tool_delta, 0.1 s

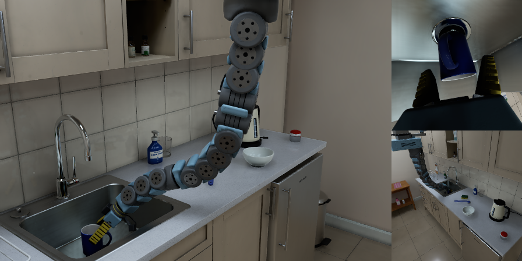R -384 819 1377, -70 71 0, 0 0 -100, 92. Base. Camera 1636, 0 28 96, 100 0 0

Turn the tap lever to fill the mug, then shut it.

R487497462496502490500 B500500500
